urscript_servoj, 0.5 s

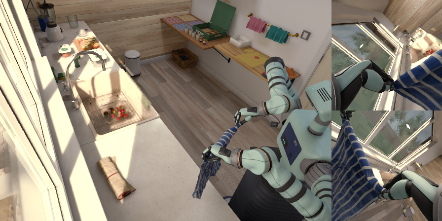R joints 144 35 -87 97 131 -112 138, 390 50 1362, 20 -5 -98, 96 -21 21, 0, tips 14 32 106, 18 44 106, 3 41 107. L joints 109 88 -76 94 117 -58 29, 546 287 1391, 39 -16 -91, -84 34 -42, 0, tips 11 -31 105, 18 -40 105, 4 -40 106. Torso joints 337. Base. Camera 683 792 2063, 4 -74 -67, -99 -11 6
servoj([2.5080, 0.6065, -1.5266, 1.6948, 2.2883, -1.9552, 2.4052]) # right
rq_move(255) # right
set_thumb([0.014, 0.032, 0.106]) # right
set_index([0.018, 0.044, 0.106]) # right
set_middle([0.003, 0.041, 0.107]) # right
servoj([1.8947, 1.5363, -1.3202, 1.6374, 2.0463, -1.0176, 0.5122]) # left
rq_move(255) # left
set_thumb([0.011, -0.031, 0.105]) # left
set_index([0.018, -0.040, 0.105]) # left
set_middle([0.004, -0.040, 0.106]) # left
set_torso([0.337])
set_base([0.000, 0.000, 0.0000])

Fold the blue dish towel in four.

servoj([2.5930, 0.3454, -1.5445, 1.4189, 2.4517, -2.0158, 2.4801]) # right
set_thumb([0.015, 0.059, 0.095]) # right
set_index([0.016, 0.028, 0.099]) # right
set_middle([0.004, 0.032, 0.101]) # right
servoj([1.7886, 1.4804, -1.2465, 1.3998, 2.3173, -1.0555, 0.1074]) # left
set_thumb([0.015, -0.056, 0.094]) # left
set_index([0.016, -0.026, 0.098]) # left
set_middle([0.004, -0.031, 0.101]) # left
set_base([0.000, 0.000, -0.0002])
